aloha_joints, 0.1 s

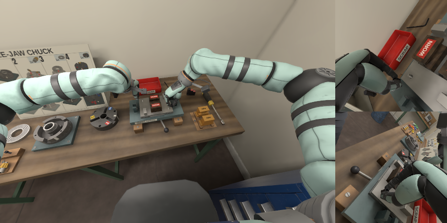R joints 86 55 -72 99 135 -69 -27, 474 -62 110, -1 0 -100, -16 99 0, 0, tips 13 31 104, 13 48 106, 6 37 53. L joints 84 53 -68 112 80 -94 102, 535 93 111, 0 1 -100, -99 10 0, 0, tips 14 -30 104, 14 -48 105, 5 -38 52. Torso joints 217. Base. Camera 156 -8 490, 59 -7 -80, -9 -100 1
[1.458, 0.917, -1.182, 1.954, 1.400, -1.649, 1.784, 0.00, 0.014, -0.030, 0.104, 0.014, -0.048, 0.105, 0.005, -0.038, 0.052, 1.507, 0.960, -1.254, 1.720, 2.348, -1.203, -0.465, 0.00, 0.013, 0.031, 0.104, 0.013, 0.048, 0.106, 0.006, 0.037, 0.053, 0.217, 0.000, 0.000, 0.000]

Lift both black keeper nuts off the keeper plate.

[1.424, 0.969, -1.153, 1.961, 1.392, -1.573, 1.653, 0.00, 0.015, -0.039, 0.102, 0.015, -0.038, 0.101, 0.005, -0.038, 0.052, 1.509, 1.022, -1.276, 1.802, 2.241, -1.094, -0.322, 0.00, 0.014, 0.040, 0.101, 0.015, 0.036, 0.101, 0.006, 0.037, 0.053, 0.217, 0.000, 0.000, 0.000]
